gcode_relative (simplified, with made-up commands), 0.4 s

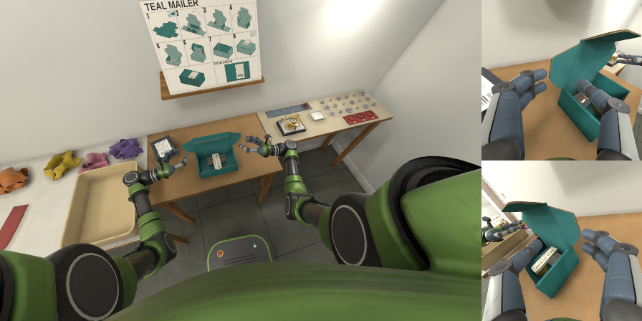R 619 -138 154, 61 78 -11, 72 -61 -34, 60, tips 0 -40 146, 12 38 146, -12 38 147. L 608 205 155, 77 -62 -16, -61 -79 11, 45, tips 0 32 146, 12 -30 147, -12 -31 147. Base. Camera 100 -13 851, 51 -10 -86, -19 -98 0

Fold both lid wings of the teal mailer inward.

T1 G91 G1 X30.0 Y-18.7 Z-2.4 A-5.7 B-13.6 C1.7 S60.2
T2 G91 G1 X18.6 Y23.8 Z10.8 A-0.9 B-7.5 C-4.2 S45.4
